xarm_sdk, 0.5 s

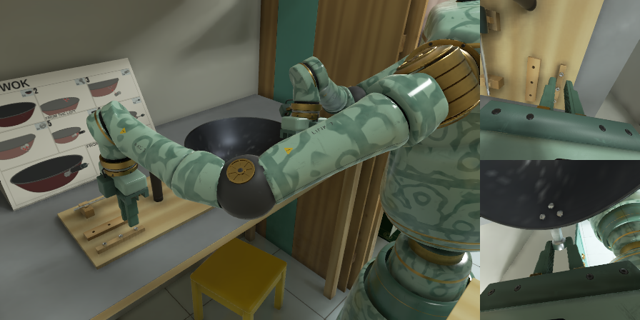R 310 162 101, -16 30 -94, -30 -92 -25, 22. L 546 475 58, 1 0 -100, -98 22 -1, 17. Base. Camera 24 830 537, 49 -71 -50, -82 -57 1
right.set_servo_cartesian([310.1, 161.7, 101.2, -165.1, 13.7, -14.3])
right.set_gripper_position(174)
left.set_servo_cartesian([546.3, 475.3, 57.5, -179.4, 0.1, -102.7])
left.set_gripper_position(130)
base.move(0.0, 0.0, 0.0)

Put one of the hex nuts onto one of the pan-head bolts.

right.set_servo_cartesian([310.1, 161.4, 101.3, -165.1, 13.7, -14.3])
right.set_gripper_position(0)
left.set_servo_cartesian([546.4, 474.5, 55.9, -179.7, 0.5, -103.1])
base.move(0.1, 0.0, 0.0)
